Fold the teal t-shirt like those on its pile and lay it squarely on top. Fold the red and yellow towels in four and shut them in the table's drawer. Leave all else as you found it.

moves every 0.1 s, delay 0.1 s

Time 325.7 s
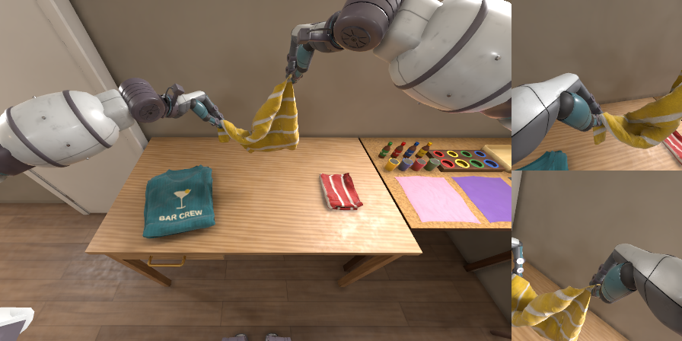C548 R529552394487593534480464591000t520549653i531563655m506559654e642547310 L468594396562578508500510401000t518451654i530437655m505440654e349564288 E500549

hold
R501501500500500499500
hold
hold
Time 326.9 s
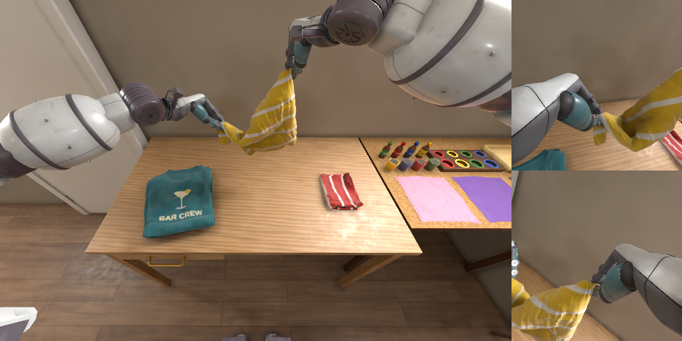C548 R529549395492593537481462591000t520549653i531563655m506559654e640546312 L468596396564577507500509400000t518451654i529437655m505440654e348564287 E500549

hold
hold
hold
hold
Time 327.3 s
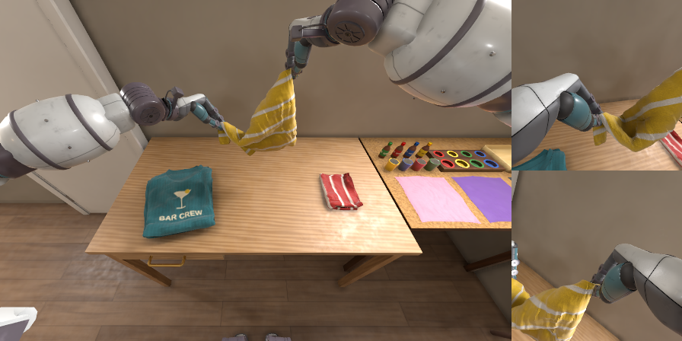C548 R529549395492593537481462591000t520549653i531563655m506559654e640546312 L468596396564577507500509400000t518451654i529437655m505440654e348564287 E500549

L500502500t507467486m501509495
L501503500500500499500t505480492i500509496m501499498
L503505500t503507499i500486502m501483501
L503505500500500499500t504521499i500474500m500470501
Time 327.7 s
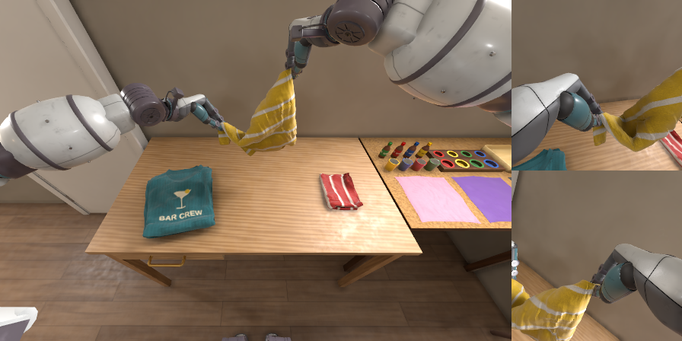C548 R529549395492593537481462591000t520549653i531563655m506559654e640546312 L468596396564576507500509400000t518451654i530437655m505440654e349565287 E500549

L503506500t503527500i499474500m501475501
L503506500500500499500t501523501i500482499m500485500
L504506500t500511500i500491499m500492499
L504506500500500499500t500503500
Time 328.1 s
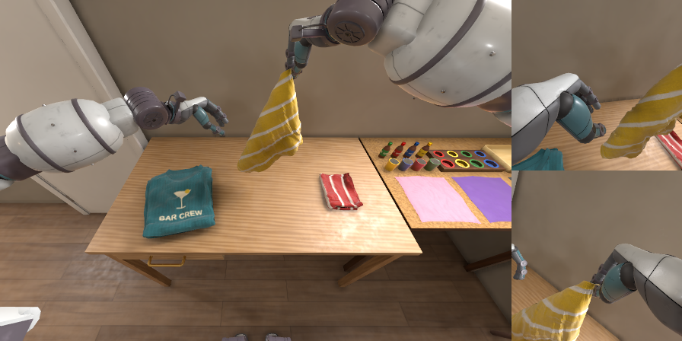C548 R529549395492593537481462591000t520549653i531563655m506559654e640546312 L469599396565576507500509400043t522474653i530410655m506411655e349566288 E500549

L504506500500500499500m500497500
L503506500500500499500
L503505500500500499500
L502504500
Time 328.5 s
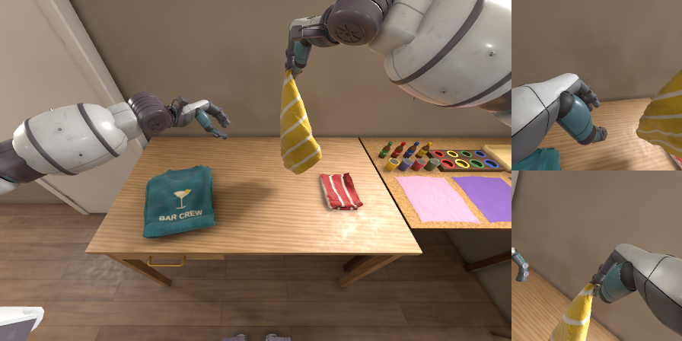C548 R529549395492593537481462591000t520549653i531563655m506559654e640546312 L471601396566575507500509400050t522477653i530407655m506407655e350568288 E500549

hold
hold
hold
hold
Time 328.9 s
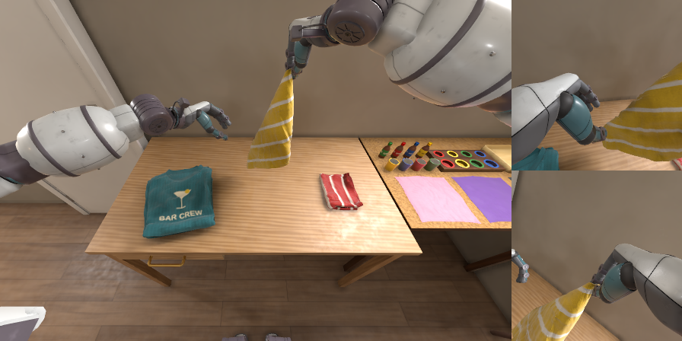C548 R529549395492593537481462591000t520549653i531563655m506559654e640546312 L471602396567574507500509400050t522477653i530407655m506407655e350569288 E500549

L494505496499500497500
L486510493498501493500
L479515490497501490500
L475516489496500489500e485494476
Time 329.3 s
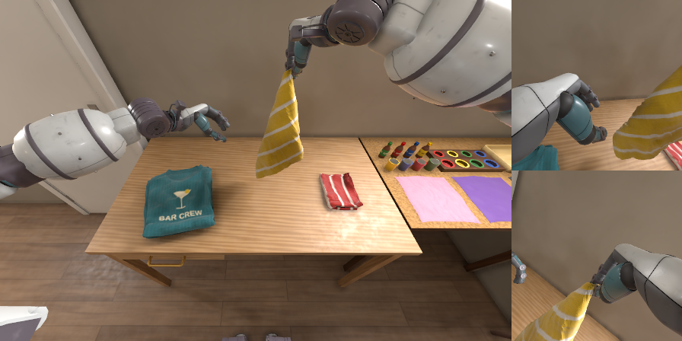C548 R529549395492593537481462591000t520549653i531563655m506559654e640546311 L470604395568573506500508400050t522477653i530407655m506407655e348569285 E500549

L474519488496500488500
L475518488496501488500
L478516489497501490500
L482512492497500492500
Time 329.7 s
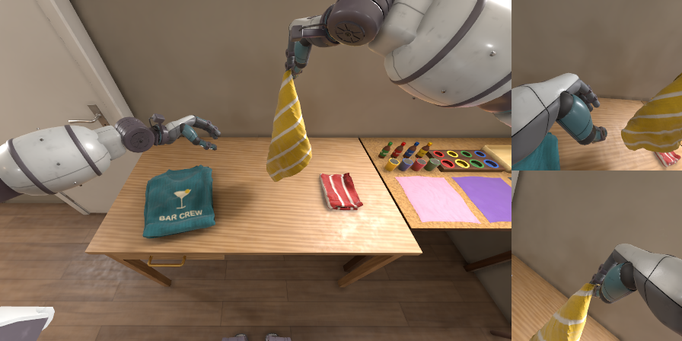C548 R529549395492593537481462591000t520549653i531563655m506559654e640546312 L460611390580559501500502400050t522477653i530407655m506407655e343567276 E500549

L490507496498500495500
hold
hold
hold
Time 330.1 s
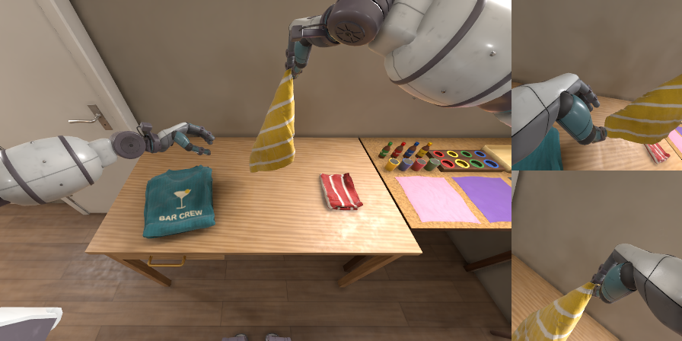C548 R529549395492593537481462591000t520549653i531563655m506559654e640546312 L455614388585553500500500400050t522477653i530407655m506407655e341567271 E500549

hold
hold
hold
hold
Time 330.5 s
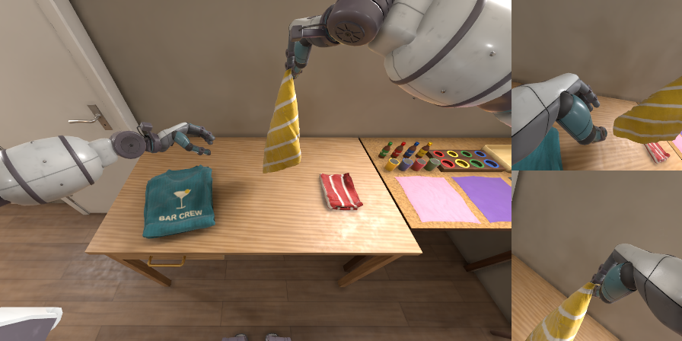C548 R529549395492593537481462591000t520549653i531563655m506559654e640546312 L455614388585553500500500400050t522477653i530407655m506407655e341567271 E500549

hold
hold
hold
hold
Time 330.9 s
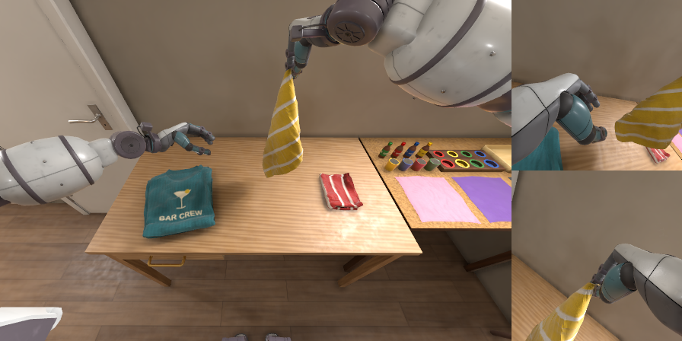C548 R529549395492593537481462591000t520549653i531563655m506559654e640546312 L455614387585553500500500400050t522477653i530407655m506407655e341567271 E500549

hold
hold
hold
hold
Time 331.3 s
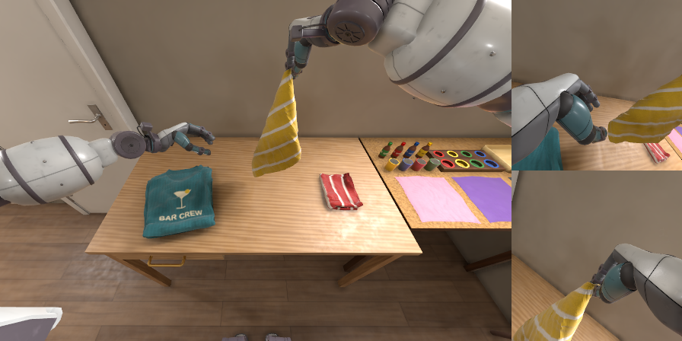C548 R529549395492593537481462591000t520549653i531563655m506559654e640546312 L455614387585553500500500400050t522477653i530407655m506407655e341567271 E500549

hold
hold
hold
hold
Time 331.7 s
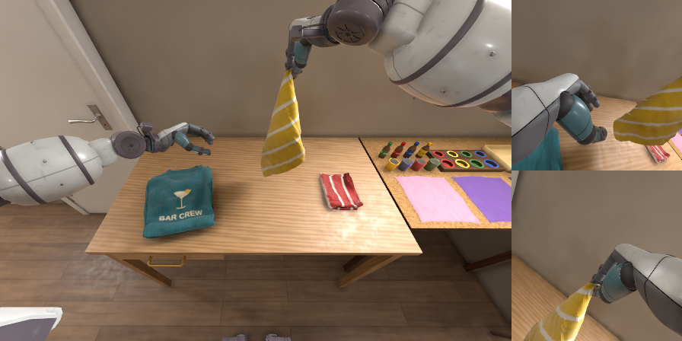C548 R529549395492593537481462591000t520549653i531563655m506559654e640546312 L455614387585553500500500400050t522477653i530407655m506407655e341567271 E500549

hold
hold
hold
hold
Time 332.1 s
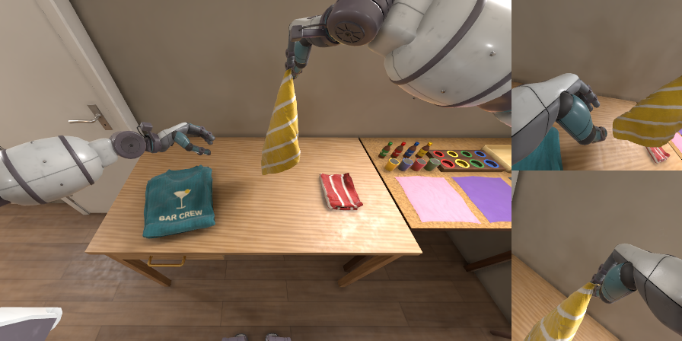C548 R529549395492593537481462591000t520549653i531563655m506559654e640546312 L455614387585553500500500400050t522477653i530407655m506407655e341567271 E500549

hold
hold
hold
hold
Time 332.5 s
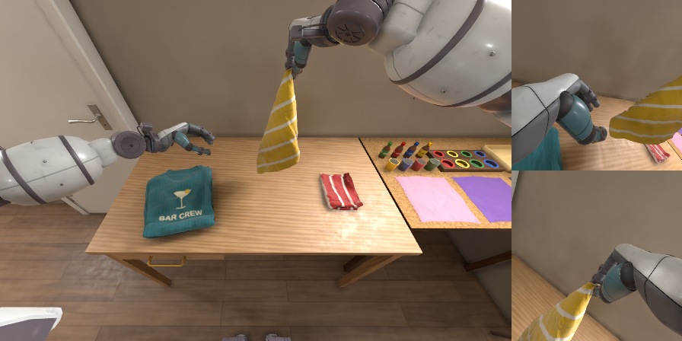C548 R529549395492593537481462591000t520549653i531563655m506559654e640546312 L455614387585553500500500400050t522477653i530407655m506407655e341567271 E500549

hold
hold
hold
hold
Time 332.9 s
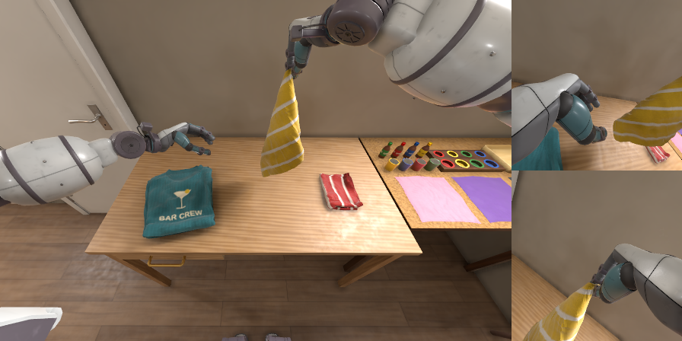C548 R529549395492593537481462591000t520549653i531563655m506559654e640546312 L455614387585553500500500400050t522477653i530407655m506407655e341567271 E500549

hold
hold
hold
hold
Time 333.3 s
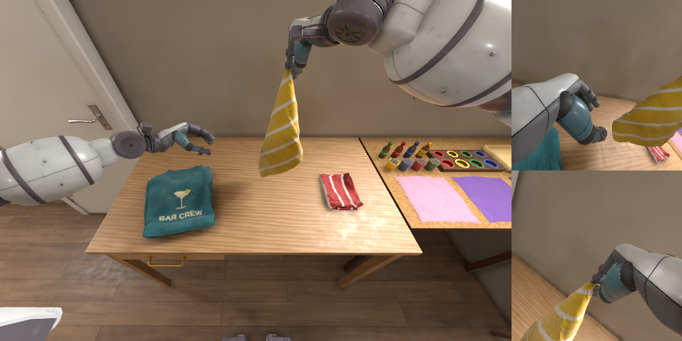C548 R529549395492593537481462591000t520549653i531563655m506559654e640546312 L455614387585553500500500400050t522477653i530407655m506407655e341567271 E500549

hold
hold
hold
hold
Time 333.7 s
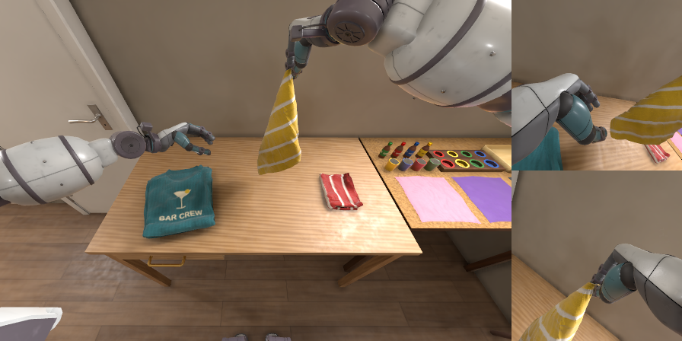C548 R529549395492593537481462591000t520549653i531563655m506559654e640546312 L455614387585553500500500400050t522477653i530407655m506407655e341567271 E500549

hold
hold
hold
hold
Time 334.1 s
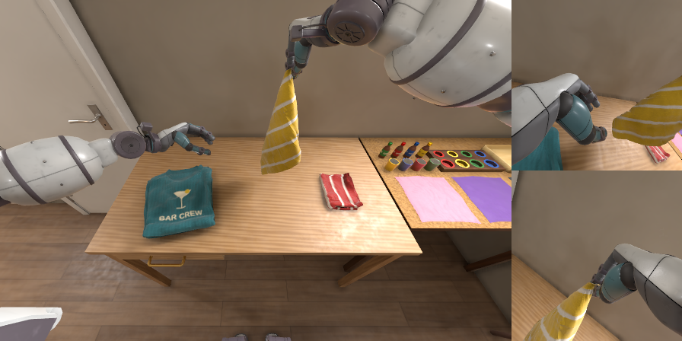C548 R529549395492593537481462591000t520549653i531563655m506559654e640546312 L455614387585553500500500400050t522477653i530407655m506407655e341567271 E500549

hold
hold
hold
hold
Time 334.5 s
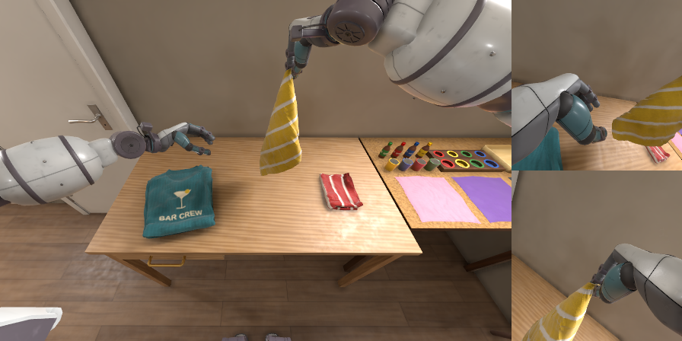C548 R529549395492593537481462591000t520549653i531563655m506559654e640546312 L455614387585553500500500400050t522477653i530407655m506407655e341567271 E500549

hold
hold
hold
hold
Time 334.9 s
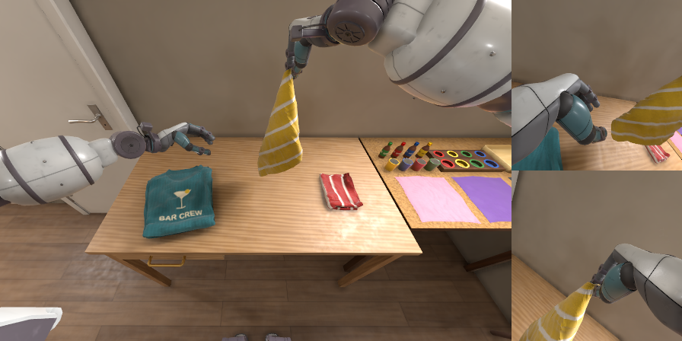C548 R529549395492593537481462591000t520549653i531563655m506559654e640546312 L455614387585553500500500400050t522477653i530407655m506407655e341567271 E500549

hold
hold
hold
hold
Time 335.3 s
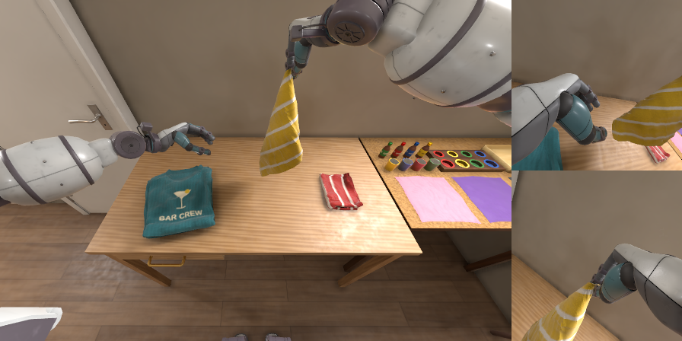C548 R529549395492593537481462591000t520549653i531563655m506559654e640546312 L455614387585553500500500400050t522477653i530407655m506407655e341567271 E500549

hold
hold
hold
hold
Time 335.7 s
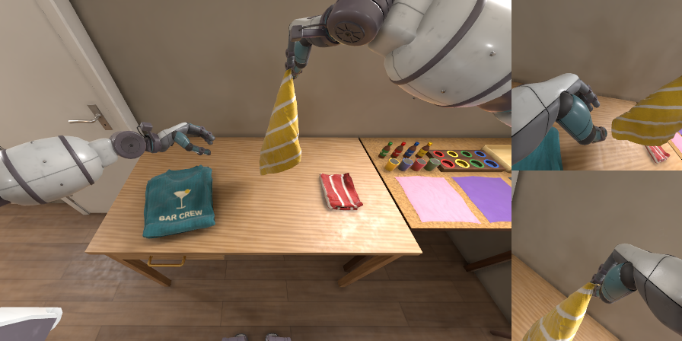C548 R529549395492593537481462591000t520549653i531563655m506559654e640546312 L455614387585553500500500400050t522477653i530407655m506407655e341567271 E500549

hold
hold
R500499499500497500500
R500499498500494500500
R501499498500492500500
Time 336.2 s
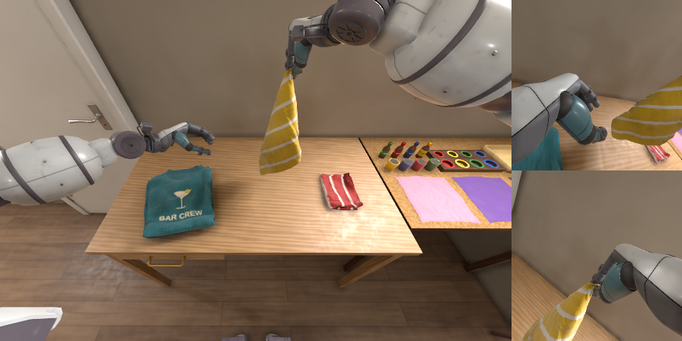C548 R529549394491593537478462590000t520549653i531563655m506559654e641546311 L455614387585553500500500400050t522477653i530407655m506407655e341567271 E500549

R501500498500492500500
R501499498500491500500
R501499498500489501500
R501499498500488501500
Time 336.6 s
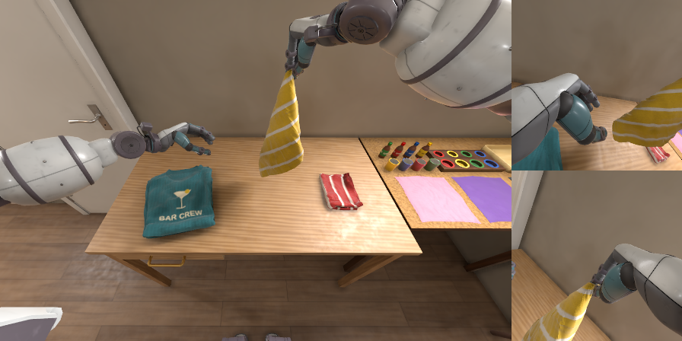C548 R529549393487593536467462587000t520549653i531563655m506559654e643546308 L455614387585553500500500400050t522477653i530407655m506407655e341567271 E500549

R501499497500488501500
R502499497500488500500
R501499497499487500500m501491495e508497491
R501499497499486500500
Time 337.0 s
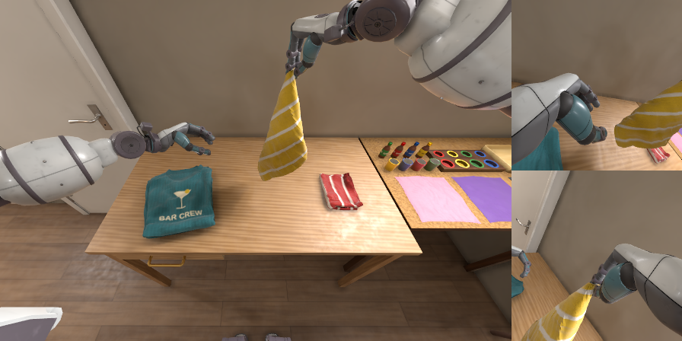C548 R529549392481593533453462580000t519549653i531563655m506559654e647547304 L455614387585553500500500400050t522477653i530407655m506407655e341567271 E500549

R501499497500485500500
R501500497500485501500
R501500497500485501500
R501499497499485500500
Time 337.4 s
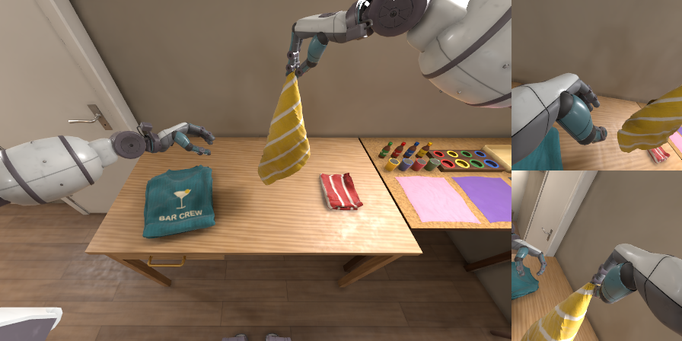C548 R529548391475593528437462568000t519549653i531563655m505559654e649547301 L455614387585553500500500400050t522477653i530407655m506407655e341567271 E500549

R501498497499484500500
R501498498500484501500
R501499498500484501500
R501499497500484500500
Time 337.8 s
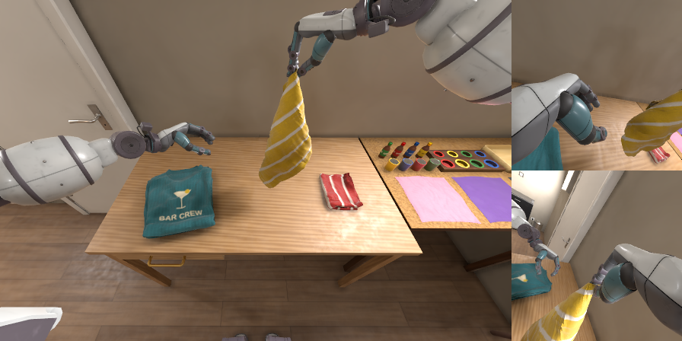C548 R529548389469593522424462553000t519549653i531563655m505559654e650548301 L455614387585553500500500400050t522477653i530407655m506407655e341567271 E500549

R500499497500484500500 L500500500
R500500498499485500500e493504508
R500500498499486500500
R500498498500486500500
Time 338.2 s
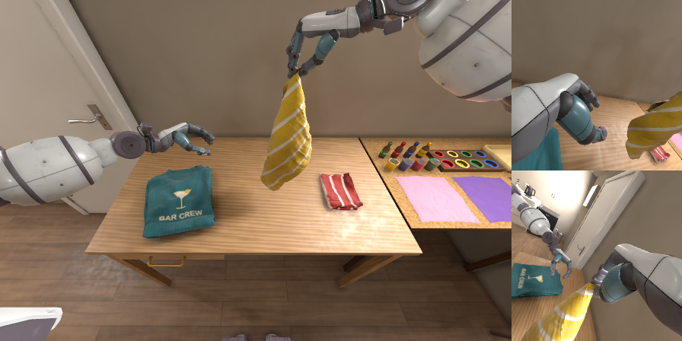C548 R529547388465593514414462535000t519550653i531563655m505559654e647551303 L455614387585553500500500400050t522477653i530407655m506407655e341567271 E500549

R500500497500486500500
R500500498499487500500
R500500498499488500500
R500499499499488500500
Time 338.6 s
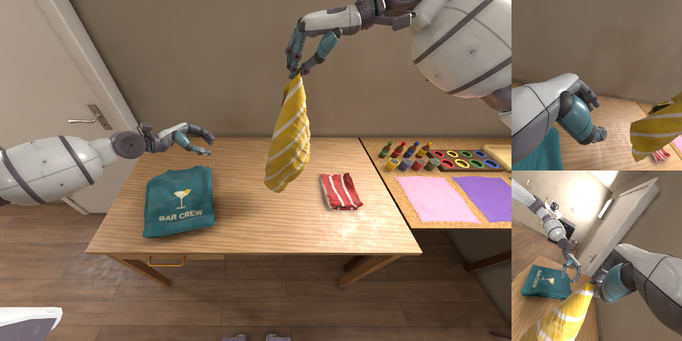C548 R529547386463593508409462518000t518550653i531563655m505560654e643554307 L455614387585553500500500400050t522477653i530407655m506407655e341567271 E500549

R500499498500489500500
R500499498500490499500
R500499499500491499500
R499499499499492500500
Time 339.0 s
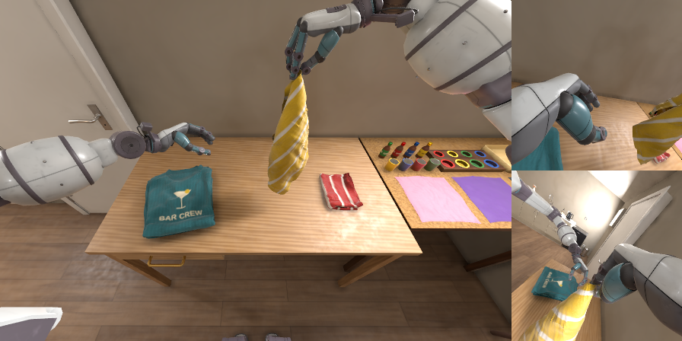C548 R529547385463593502407462504000t518550653i531563655m505560654e639555311 L455614387585553500500500400050t522477653i530407655m506407655e341567271 E500549

R500500499499493500500e494498506
hold
hold
hold
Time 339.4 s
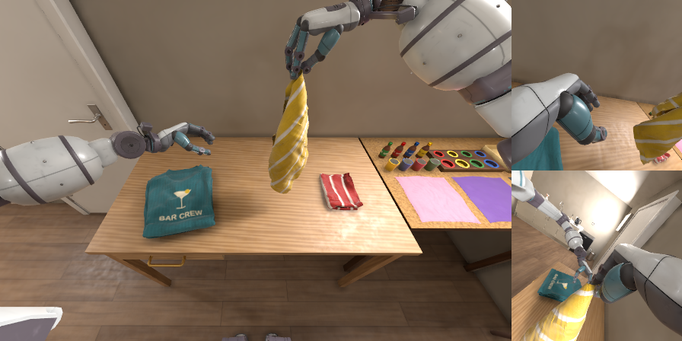C548 R529546385462593499407462497000t518550653i531563655m505560654e637555314 L455614388585553500500500400050t522477653i530407655m506407655e341567271 E500549

hold
hold
hold
hold
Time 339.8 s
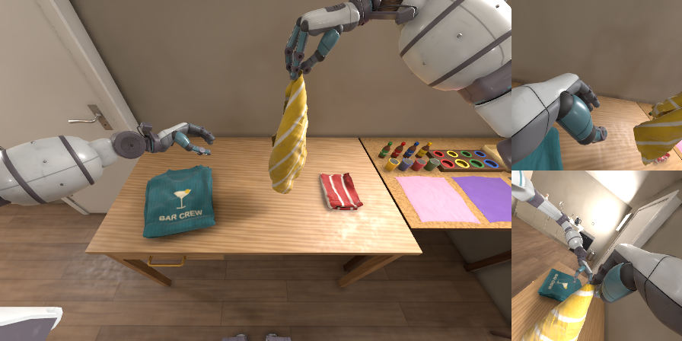C548 R529547385462593499407462497000t518550653i531563655m505560654e637555314 L455614388585553500500500400050t522477653i530407655m506407655e341568271 E500549

hold
hold
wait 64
L507498498500498499500t500497500i500503500m500503500
L514495495500496499500t500495500i500505500m500505500
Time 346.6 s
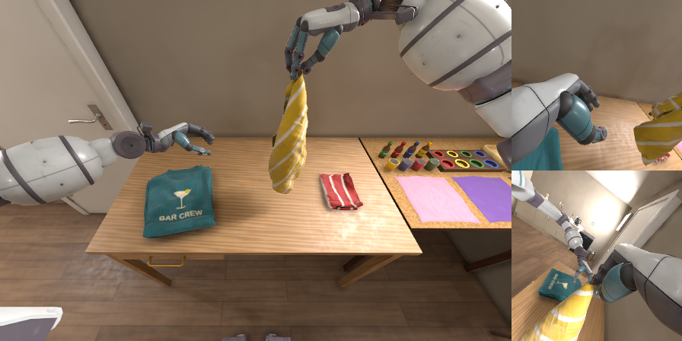C548 R529547385462593499407462497000t519549653i531563655m505559654e637555314 L455614388585553500500500400050t522477653i530407655m506407655e341568271 E500549

R500500500 L521492493500496498500t500499500i500501500m500501500
L524490493501495498500t500493499i500504499m500502499e504517500
L528491493500494498500t499500500i500501500m500502500e508531499
L530491493500493497500t500498500i500502500m500502500e512537499
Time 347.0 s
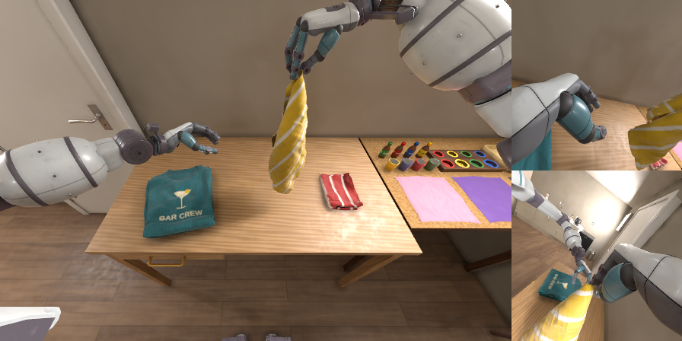C548 R529546385462593499407462497000t519549653i531563655m505559654e637555314 L463611386586551505506500400043t522474653i530410654m506410654e342569272 E500549

L533488495501493497500t500492498i500506499m500504499e516538502
L535490495501492497500t500500501i500501500m500501500e520541505
L536494496501491497500m500499500e524546507
L536494498501491496500t500505501i500497501m500498501e528547508
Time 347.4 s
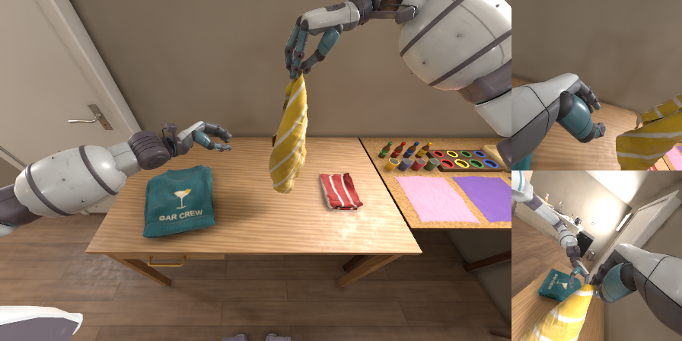C548 R529547385462593499407462497000t519549653i531563655m505559654e637555314 L476607384587548514516500401033t522468652i530415654m506413654e348584273 E500549

L535492500501491497500e531546509
L533493499501492497500e533543510
L531496499501492497500e533539510
L529497500501493498500e533534510
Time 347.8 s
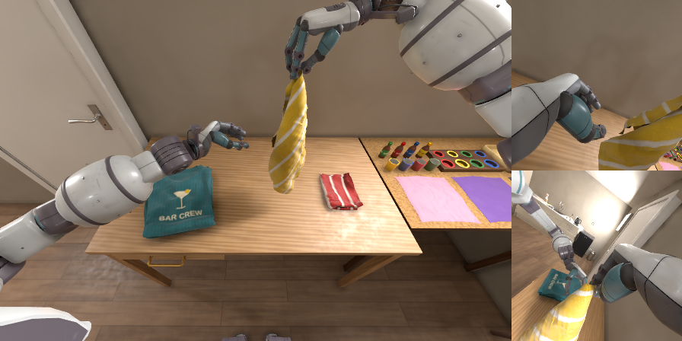C548 R529546385462593499407462497000t519549653i531563655m505559654e637555314 L490604384586544525528500404040t522473653i530412655m506411655e360602276 E500549

L525495502501493498500e531528509
L520497501500495498500
L512500500500497499500
hold
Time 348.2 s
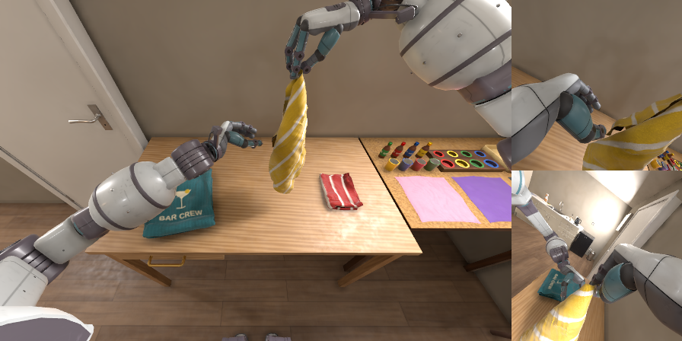C548 R529547385463593499407462497000t519549653i531563655m505559654e637555314 L500602384585541533537500407041t522473653i530412655m506411655e372614280 E500549

hold
hold
hold
hold
